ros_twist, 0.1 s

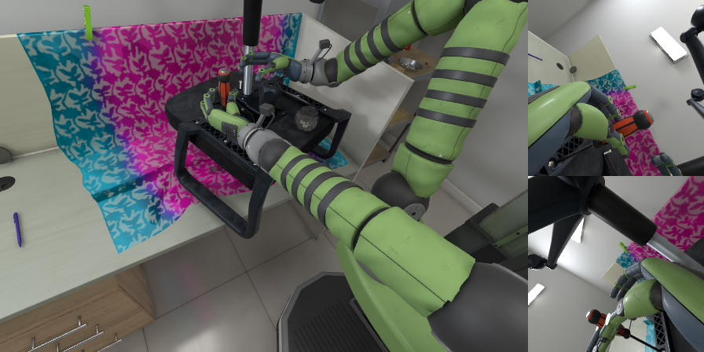R 228 -667 466, 97 24 0, 24 -97 0, 52, tips 15 8 146, 23 74 143, 6 74 143. L 305 -655 426, -41 -91 -1, -91 41 7, 27, tips 15 -18 148, 23 -61 144, 6 -60 144. Camera 537 -124 785, -39 -52 -76, -87 49 11

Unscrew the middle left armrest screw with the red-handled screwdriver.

right_twist: {linear: {x: 0.000, y: 0.000, z: 0.000}, angular: {x: 0.00, y: 0.00, z: 0.00}}
right_gripper: {position: 0.052}
right_thumb: {thumb_x: 0.000, thumb_y: 0.000, thumb_z: 0.000}
right_index: {index_x: 0.000, index_y: 0.000, index_z: 0.000}
right_middle: {middle_x: 0.000, middle_y: 0.000, middle_z: 0.000}
left_twist: {linear: {x: 0.000, y: 0.001, z: -0.014}, angular: {x: 0.00, y: 0.00, z: 0.00}}
left_gripper: {position: 0.012}
left_thumb: {thumb_x: 0.000, thumb_y: 0.000, thumb_z: 0.000}
left_index: {index_x: 0.000, index_y: 0.000, index_z: 0.000}
left_middle: {middle_x: 0.000, middle_y: 0.000, middle_z: 0.000}
